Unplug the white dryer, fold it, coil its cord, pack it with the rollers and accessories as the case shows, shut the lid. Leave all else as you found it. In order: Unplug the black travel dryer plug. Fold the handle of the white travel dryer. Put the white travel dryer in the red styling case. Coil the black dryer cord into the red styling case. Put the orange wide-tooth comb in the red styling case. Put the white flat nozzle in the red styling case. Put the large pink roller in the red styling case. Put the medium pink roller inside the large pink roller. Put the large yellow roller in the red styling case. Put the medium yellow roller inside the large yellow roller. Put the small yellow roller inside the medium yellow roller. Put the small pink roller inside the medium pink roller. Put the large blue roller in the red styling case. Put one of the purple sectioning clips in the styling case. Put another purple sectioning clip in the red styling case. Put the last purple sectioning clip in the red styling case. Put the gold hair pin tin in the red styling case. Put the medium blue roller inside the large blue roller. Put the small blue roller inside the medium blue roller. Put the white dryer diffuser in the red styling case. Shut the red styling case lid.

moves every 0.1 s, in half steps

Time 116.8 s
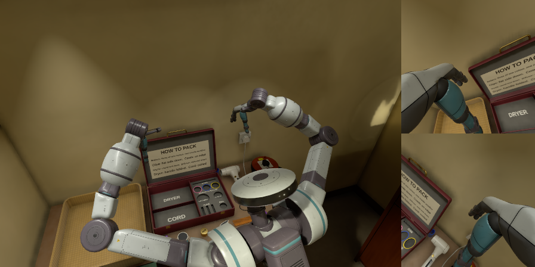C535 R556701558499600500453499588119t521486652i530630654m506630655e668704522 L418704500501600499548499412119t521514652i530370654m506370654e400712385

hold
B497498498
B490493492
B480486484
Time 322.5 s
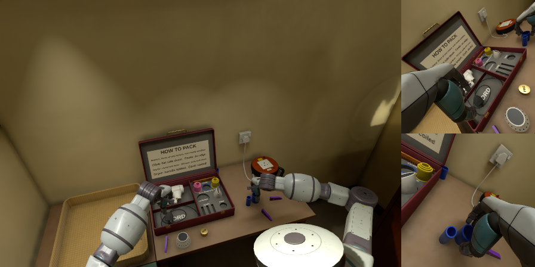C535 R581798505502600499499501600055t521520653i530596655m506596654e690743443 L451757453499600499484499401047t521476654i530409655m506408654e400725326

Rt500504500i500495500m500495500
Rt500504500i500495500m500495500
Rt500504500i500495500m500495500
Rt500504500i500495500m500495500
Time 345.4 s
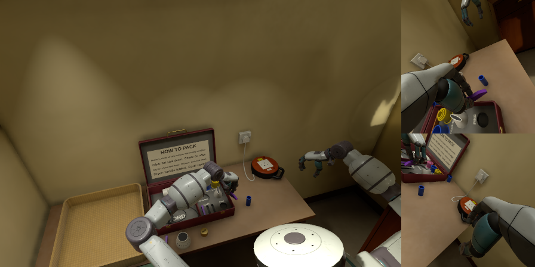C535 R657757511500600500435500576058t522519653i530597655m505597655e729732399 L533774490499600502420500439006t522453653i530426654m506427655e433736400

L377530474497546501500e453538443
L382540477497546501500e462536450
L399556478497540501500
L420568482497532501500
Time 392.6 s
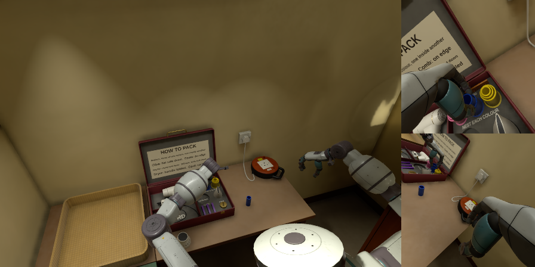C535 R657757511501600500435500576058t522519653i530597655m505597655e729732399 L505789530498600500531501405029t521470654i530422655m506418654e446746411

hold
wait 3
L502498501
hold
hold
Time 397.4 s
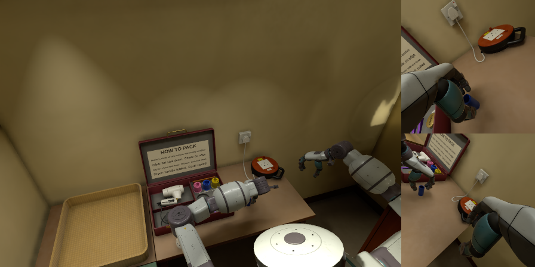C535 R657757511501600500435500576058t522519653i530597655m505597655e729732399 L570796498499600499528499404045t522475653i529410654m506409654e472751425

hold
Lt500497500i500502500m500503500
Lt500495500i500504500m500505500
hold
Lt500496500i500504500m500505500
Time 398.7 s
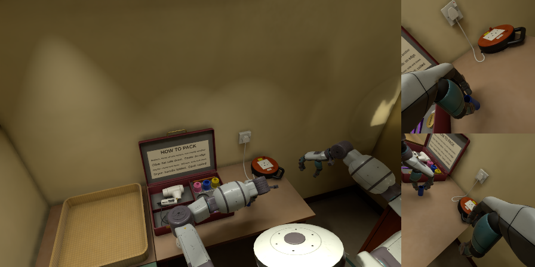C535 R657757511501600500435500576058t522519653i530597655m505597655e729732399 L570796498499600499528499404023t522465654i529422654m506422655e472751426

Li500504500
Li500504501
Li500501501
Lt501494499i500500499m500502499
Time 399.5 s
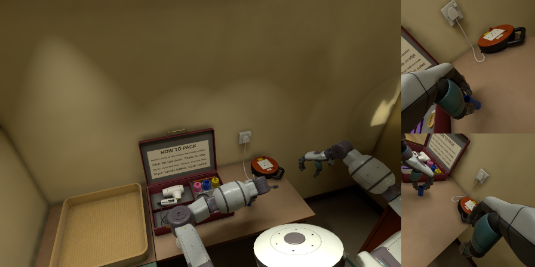C535 R657758511501600500435500576058t522519653i530597655m505597655e729732399 L570796498499600499528499404021t522464653i529424654m506421654e472750426

L477436511t500493498i500505499m500504499
L450424524e470456492
L420426538500498500500e457454483
L398436547e447462476
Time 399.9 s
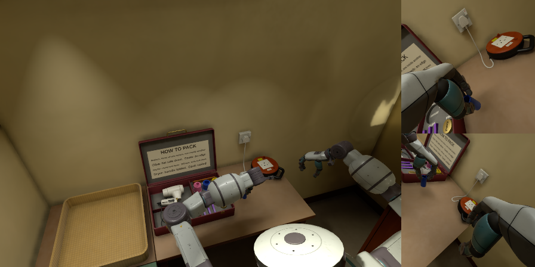C535 R657758511500600500435500576058t522519653i530597655m505597655e729732399 L562782502498600499528499404020t522464653i530424654m506422654e467742424

L388450554e446470473
L383462555500498500500
L382466557t500492499i500505499
L380476556500498500500t500491498
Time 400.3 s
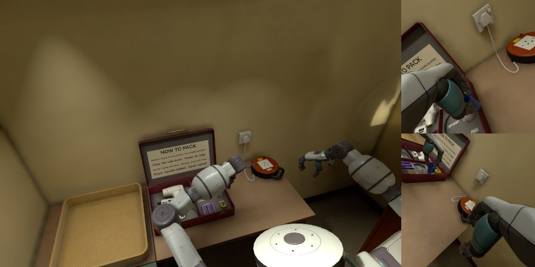C535 R657757511500600500435500576058t522519653i530597655m505597655e729732399 L535771515499600498530499404020t521464653i530425654m506422654e456738418

L381486554t500490498i500506498m500504499e463490475
L385494554502496501500e471492479
L402502547t501489498i500506498m500505499e476496481
L429514534m501505498
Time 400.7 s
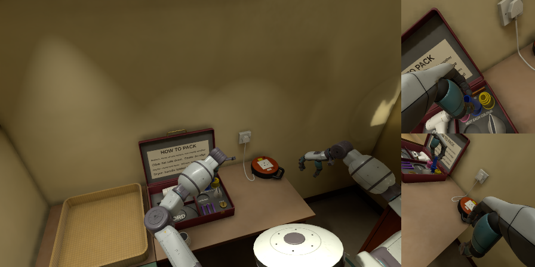C535 R657757511501600500435500576058t522519653i530597655m505597655e729732399 L514769526499600498531499405020t521463653i530425654m505422655e449736414

L456518521
L482512509
Lt500491498i499505499
Lt500493498i499504499m500504499
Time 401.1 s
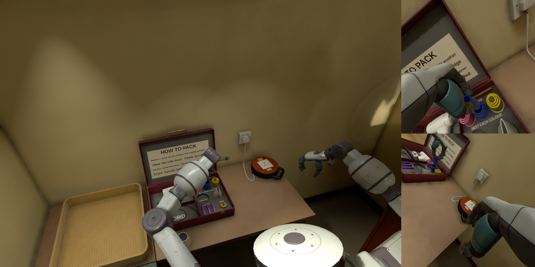C535 R657758511501600500435500576058t522519653i530597655m505597655e729732399 L506772530499600499531499405019t521463654i530425654m506422655e448738413

hold
hold
hold
L500504500499500502500
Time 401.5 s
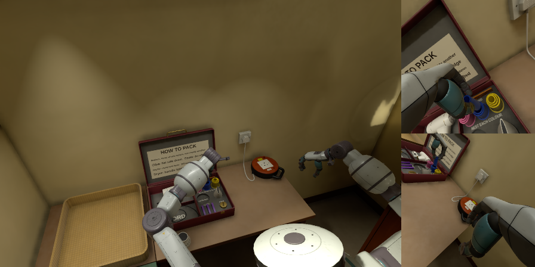C535 R657758511501600500435500576058t522519653i530597655m505597655e729732399 L506772530498600499531499405020t521464653i529425654m506422655e448738413

L498508499498500504500
L498510499496500504500
L498510499496500504500
L500510500
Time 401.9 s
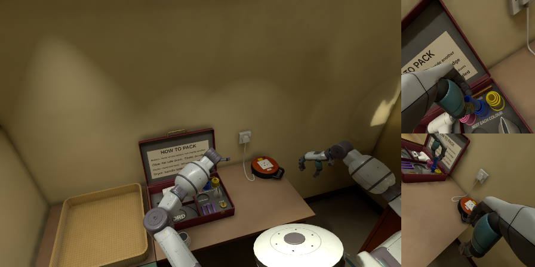C535 R657757511501600500435500576058t522519653i530597655m505597655e729732399 L505774530496600497531498405020t521464653i529425654m506422655e449738414

L500512500
L500512500
L500512500
L500512500
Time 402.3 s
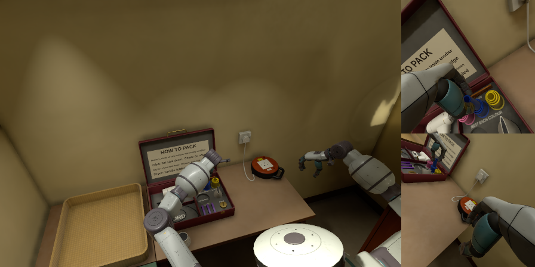C535 R657757511501600500435500576058t522519653i530597655m505597655e729732399 L505776530495600496532498405020t521464653i529425654m506422655e449739414

L500512500
L500512500
L500512500
L500512500
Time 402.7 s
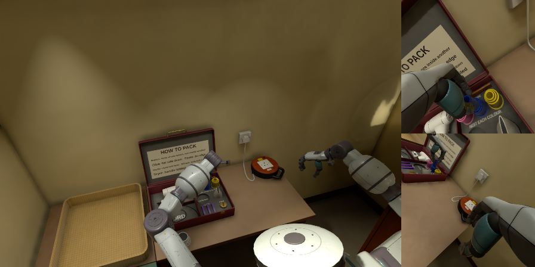C535 R657757511501600500435500576058t522519653i530597655m505597655e729732399 L505779530495600496532498405020t521464653i529425654m506422655e449741413

L500510500
L500510500
L500512500
L500512500
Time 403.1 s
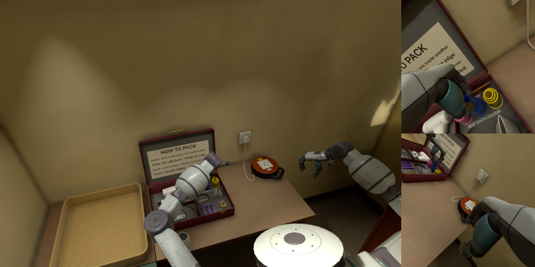C535 R657757511501600500435500576058t522519653i530597655m505597655e729732399 L505782530495600496531498405020t521464653i529425654m506422655e449742413

L500512500
L500512500e498498499
L501512498
L500510500
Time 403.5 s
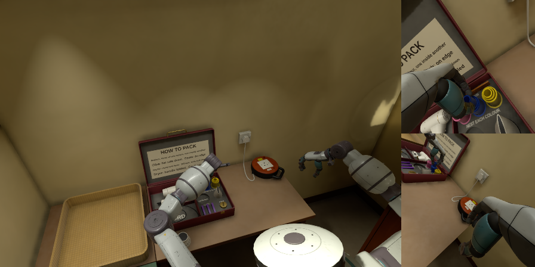C535 R657758511501600500435500576058t522519653i530597655m505597655e729732399 L505784529495600496532498405020t521464653i529425654m506422655e449742413

L500512500
L500512500
L500512500
L500510500
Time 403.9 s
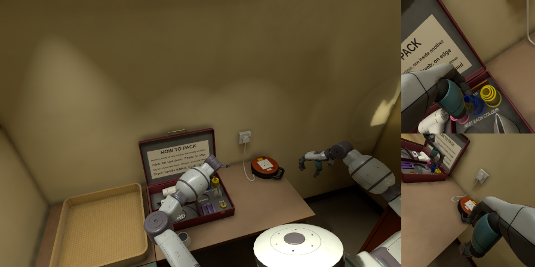C535 R657757511501600500435500576058t522519653i530597655m505597655e729732399 L505787529495600496532498405020t521464653i529425654m506422655e449744413

L500506500
L500502500
hold
hold
Lt500495499i500502499m500502499
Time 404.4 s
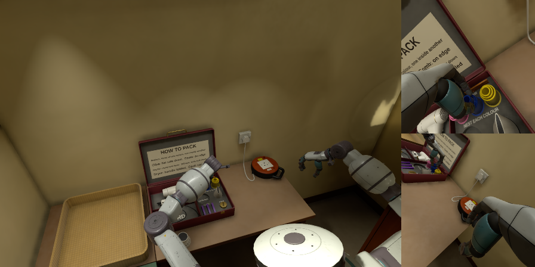C535 R657757511501600500435500576058t522519653i530597655m505597655e729732399 L505788529495600496532498405020t521464653i529425654m506422655e449744413

Lt500499500i500501500m500501500
Lt500501500i500499500m500499500
hold
Lt500501500i500499500m500499500
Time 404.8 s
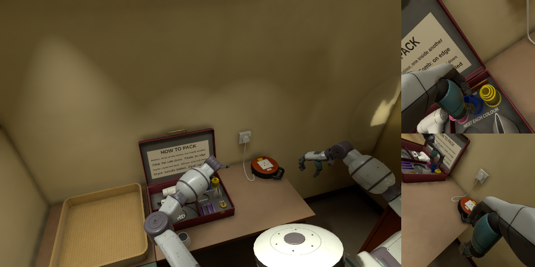C535 R657757511501600500435500576058t522519653i530597655m505597655e729732399 L505788529495600496532498405023t521466654i529424654m506421655e449744413

Lt500501500i500498500m500499500
Lt500504500i500495500m500495500
Lt500507500i500490500m500492500
Lm500493499
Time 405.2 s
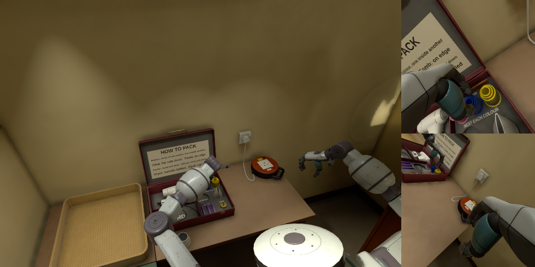C535 R657757511501600500435500576058t522519653i530597655m505597655e729732399 L505788529495600496532498405034t521470654i530417654m506415655e449744413

Lt500503499
hold
Lt500499500
L498494495500502500500
L494480486500506500500
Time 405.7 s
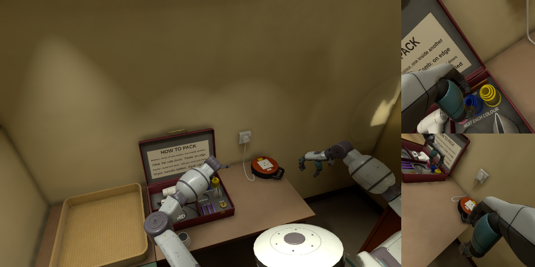C535 R657758511501600500435500576058t522519653i530597655m505597655e729732399 L505787529495600496531498405038t521472653i530413655m506413654e448744413

L486468466500514500500
L472472435501528498500
L461482409501538498500e412502416
L454490392499546497500e403500395
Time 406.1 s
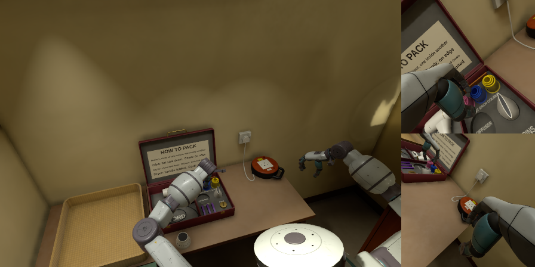C535 R657758511500600500435500576058t522519653i530597655m505597655e729732399 L500782517495600498513499401038t521471653i530413655m506412654e435743401

L452494386499550497500e407502386
L451498384499550497500
L454500383497550496500
L451502384497550496500
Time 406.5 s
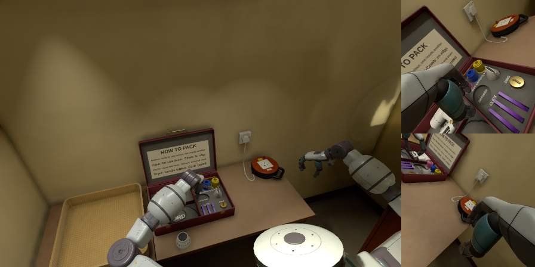C535 R657758511500600500435500576058t522519653i530597655m505597655e729732399 L490780493495600501476500403038t521471653i530413655m506412654e417744377

L451506384497550496500
L451506384496550496500e452496382
L451508384496550496500e461492386
L453510385496550498500e470496391
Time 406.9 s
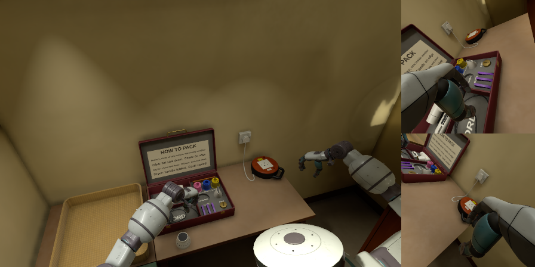C535 R657758511500600500435500576058t522519653i530597655m505597655e729732399 L479781468497600502443500418038t521471653i530413655m506412654e406744352

L454514387496548498500e476494396
L456516395495546497500
L461520409495540497500
L471524434495530497500
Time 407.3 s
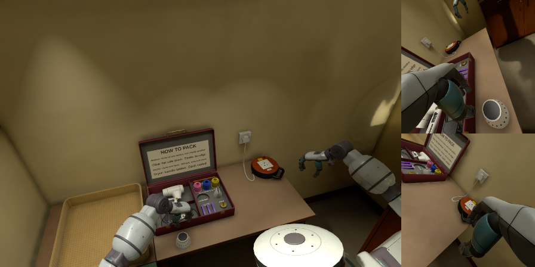C535 R657757511500600500435500576058t522519653i530597655m505597655e729732399 L470784446498600502419500441038t521471653i530413655m506412654e401743332

L480524454496520498500
hold
L498504495
hold
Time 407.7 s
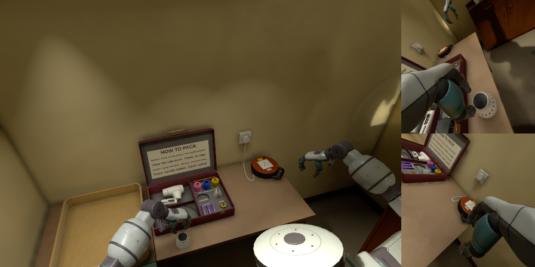C535 R657757511501600500435500576058t522519653i530597655m505597655e729732399 L467787440499600501414500448038t521471653i530413655m506412654e401744327

hold
hold
hold
L498502499
hold
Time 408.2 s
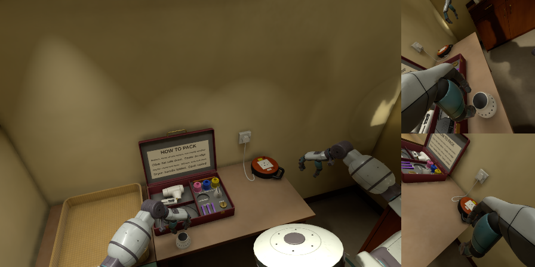C535 R657757511501600500435500576058t522519653i530597655m505597655e729732399 L467787440499600500414500448038t521471653i530413655m506412654e401744327

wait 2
L502502496500502500500t500503500i500497500m500498500
L503502495t500506500i500493500m500494500
L504504493t500509500i500490500m500491500
L504504493t500511500i500489500m500489500
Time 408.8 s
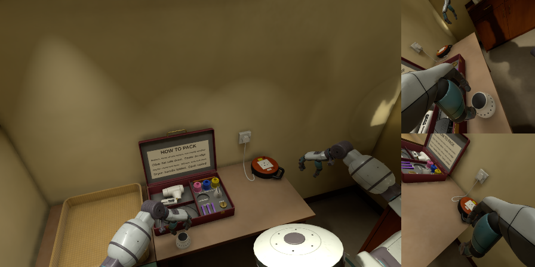C535 R657758511501600500435500576058t522519653i530597655m505597655e729732399 L467788439499600500414500449049t521476653i530407655m506407654e401744326

L503504495498500499500t500512500i500489500m500489500
L503504495m500492500
L504506496
L504510496
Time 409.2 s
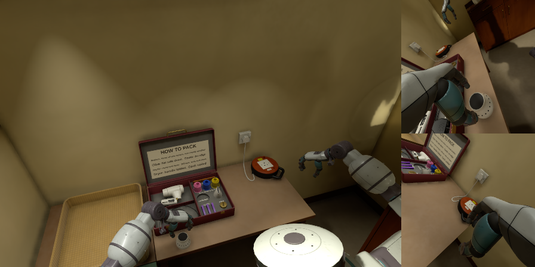C535 R657758511501600500435500576058t522519653i530597655m505597655e729732399 L468789438500600500414499449071t521488653i530396655m505396654e401744325

L505526489
L508544484
L507548486
L504538493
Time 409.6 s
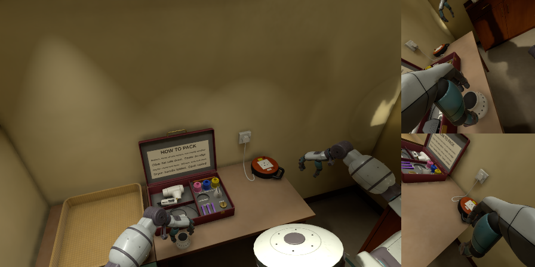C535 R657757511500600500435500576058t522519653i530597655m505597655e729732399 L470797435500600500414499449071t521488653i530396655m505396654e401745323

L501522498
hold
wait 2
Lt501494500i500503500m500503500
Lt501493500i500505500m500505500
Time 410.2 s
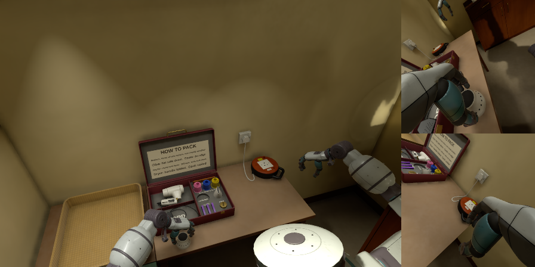C535 R657757511501600500435500576058t522519653i530597655m505597655e729732399 L470799435500600500414499449070t521487653i530397655m505396654e401746323

hold
Lt500496500i500505500m500505500
Lt500497500i500505500m500505500
Lt500497500i500505500m500505500
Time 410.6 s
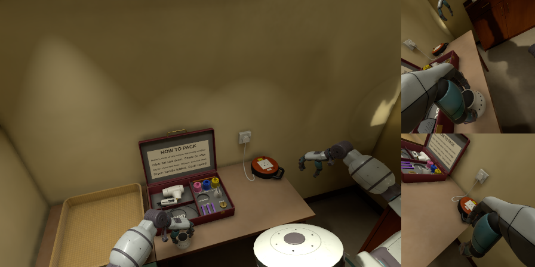C535 R657757511501600500435500576058t522519653i530597655m505597655e729732399 L470799435500600500414499449057t522481653i530403655m506403654e401746323

Lt500497500i500505500m500505500
Lt500496500i500505500m500505500
Lt500496500i500505500m500505500
Lt500499500i500501500m501500500
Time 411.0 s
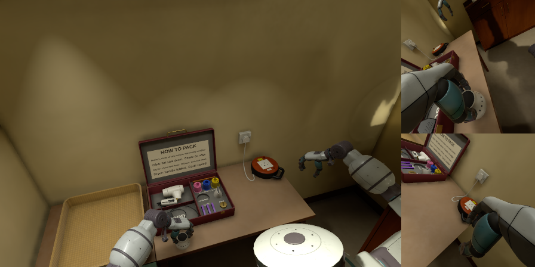C535 R657757511501600500435500576058t522519653i530597655m505597655e729732399 L470799435500600500414499449051t522479654i530408655m506407655e401746323

Lt500495499i500502500m500500499
Lt500490498i500504499m500501499
L500486500t500489498i500506499m500503499
L500462500t501489499i500508499m500505500
L502432505e499480511
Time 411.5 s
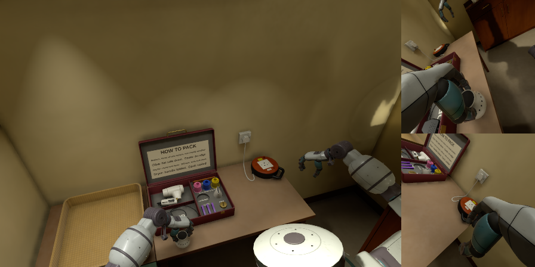C535 R657758511501600500435500576058t522519653i530597655m505597655e729732399 L470794435500600500414499449049t522477653i530408655m506407654e401745323

L506408514m500505499e499476524
L515400537498496499500
L527406563498492499500
L535420587500490500500
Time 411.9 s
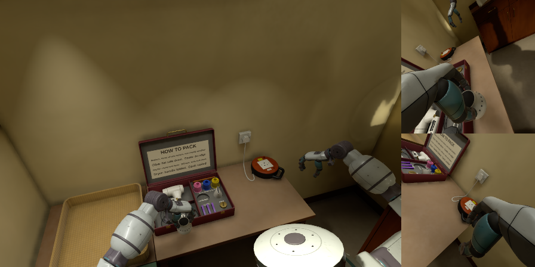C535 R657757511501600500435500576058t522519653i530597655m505597655e729732399 L474774445500600499416500446049t522478653i530409655m506408654e401742333

L540436603500488500500e521492618
L545456612500486500500e529490622
L546472617502484501500e532492615
L547488620502484501500e538496611
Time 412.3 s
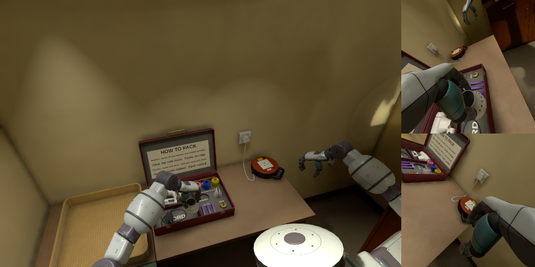C535 R657758511501600500435500576058t522519653i530597655m505597655e729732399 L484765469500600498422499437049t522478654i530409655m506408654e408740358

L547502620502486501500e545498607
L546518617502486501500e548504600
L544538614502484501500e549512589
L538558602504486502500e546520574
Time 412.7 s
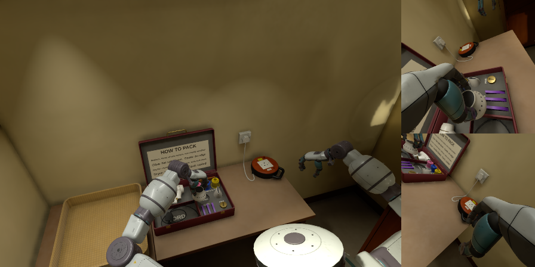C535 R657758511501600500435500576058t522519653i530597655m505597655e729732399 L494770493500600498429499429049t522478654i530409655m506408654e419741381

L532574583504490502500e539528555
L521582555504494500500e525534530
L510576530504496500500
L502554510
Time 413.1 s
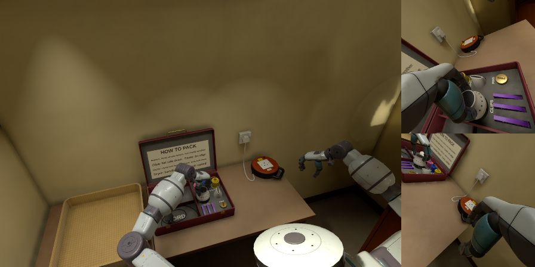C535 R657758511501600500435500576058t522519653i530597655m505597655e729732399 L498786504500600498433499426049t522478654i530409655m506408654e425747389

L499526502
hold
hold
L500502500
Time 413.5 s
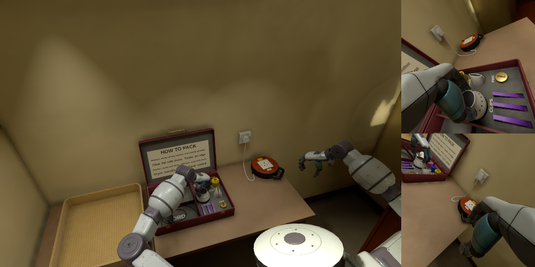C535 R657757511501600500435500576058t522519653i530597655m505597655e729732399 L498787504500600499433500426049t522478654i530409655m506408654e425748389

L500506500
L502510501499500502500
L502512501
L503512504
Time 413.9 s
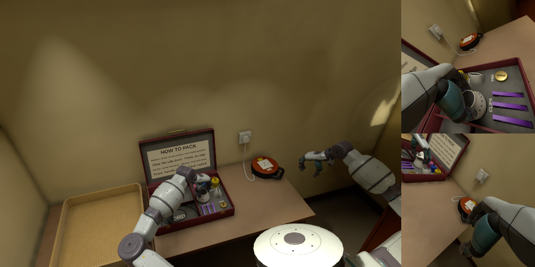C535 R657758511501600500435500576058t522519653i530597655m505597655e729732399 L499789504499600499433499426049t522478654i530409655m506408654e426749389

L501512503
L500510500
L498510499
L500510500
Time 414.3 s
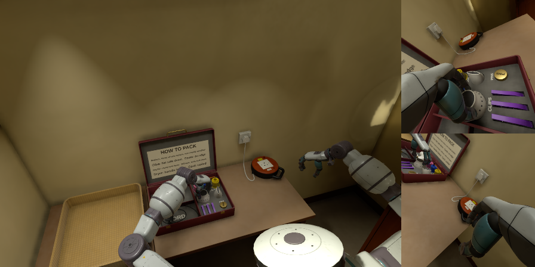C535 R657758511501600500435500576058t522519653i530597655m505597655e729732399 L499791504499600499433499426049t522478654i530409655m506408654e426750389

L500512500
L500512500
L500512500
L500510500
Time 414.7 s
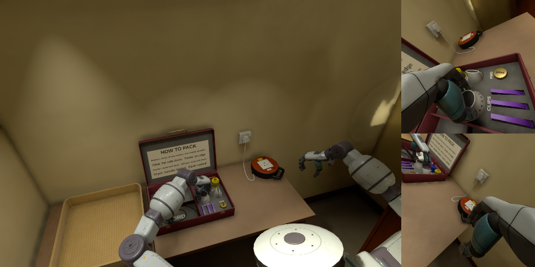C535 R657758511501600500435500576058t522519653i530597655m505597655e729732399 L499794504499600499433499426049t522478654i530409655m506408654e426752389

L500508500
hold
hold
Rt500504500i500496500m500496500 L500504500t500494499i500503499m500502499
Rt500508500i500493500m500492500 Lt501500500i500501500m500501500
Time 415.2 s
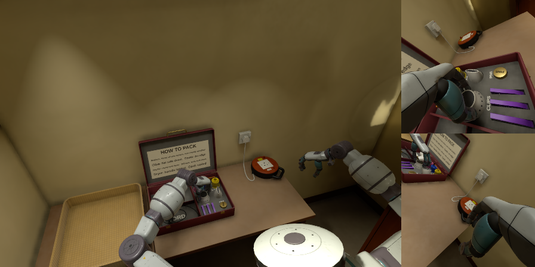C535 R657757511501600500435500576054t522520654i530595655m505595655e729732399 L499795504499600499433499426049t522478653i530409655m505408654e426752389

Rt500511500i500490500m500489500 Lt500501500i500499500m500499500
Rt500511500i500490500m500494500
Rt500504500i500495500m500495500 Lt500501500i500499500m500498500
Rt500504500i500496500m500496500 Lt500501500i500498500
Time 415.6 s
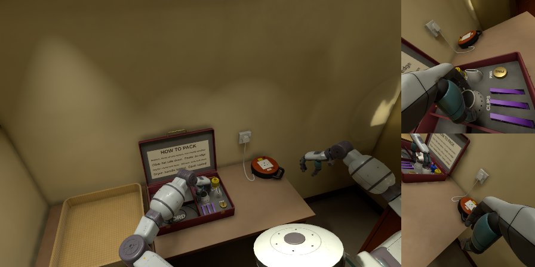C535 R657758511501600500435500576035t522530654i530585655m505586655e729732399 L499795504499600499433499426053t522480654i530407655m505406654e426752389

Rt500501499m500498499 Lt500505500i500494500m500495500
Rt500506499i500495499m500497499 Lt500507500i500492500m500493500
Rt500501500i500499500m500499500 Lt500505500
Rt500503499i500498499m500498500 Lt500502500i500497500
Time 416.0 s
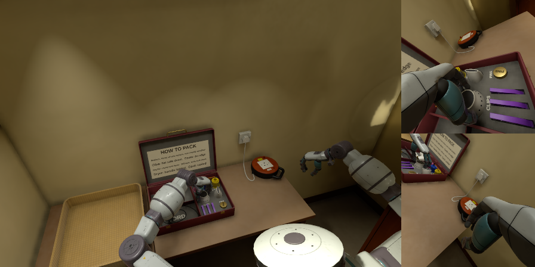C535 R657757511501600500435500576028t522534653i530582654m505583654e729732399 L499795504499600499433499426066t522485654i530399655m505399654e426752389

Rt499499500i500502500m500500501
hold
R497486501m500501500 L500484500
R493460501 L498460499e498476504
R476432504504502502500 L488432492500498500500e492462498
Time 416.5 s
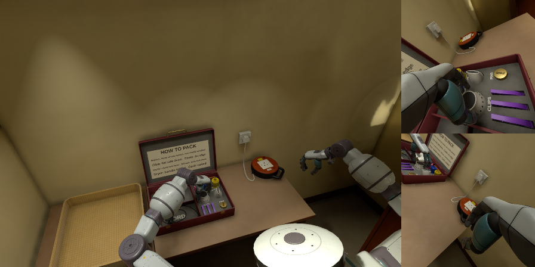C535 R656754512500600500435500576029t521533653i530583654m505583654e728731400 L499792504499600499433499426066t522485654i530399655m505399654e426750389

R456416507504504504500 L470414480500496500500e480458481
R429412512506504505500 L445412463500492500500e467462459
R408416519508506506500 L420422451500488500500e458466441
R394428520510508507500 L403438440498486499500e453472425
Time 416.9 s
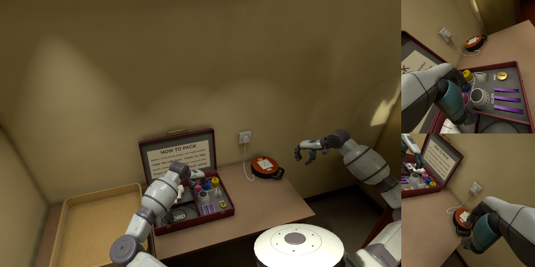C535 R642736515496600505437494578029t521533653i530583654m505583654e722729410 L487774498499600499437499422066t522485654i530399655m505399654e419742381

R386440521512508508500 L396450435498486499500e453478416
R383448524513508509500 L395458434498486499500e455482411
R380456525515508510500 L395464434500484500500e459482408
R378462524514510512500 L393470433500484500500
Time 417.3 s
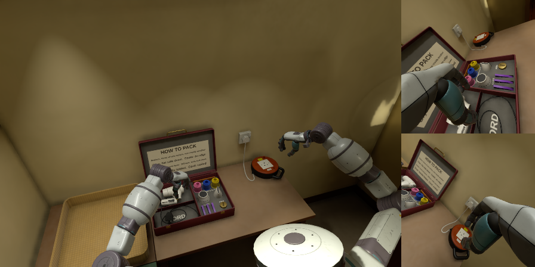C535 R617724521491598515443483580029t521533653i530583654m505583654e712726424 L465764484499600499446499416066t522485654i530399655m505399654e409738362

R378466524513510509500e443486556 L389474431498484499500
R376468525513508509500e436480557 L390476429498484499500
R376472525515508510500 L389480431500484500500
R376478525516508508500 L389484431500484500500
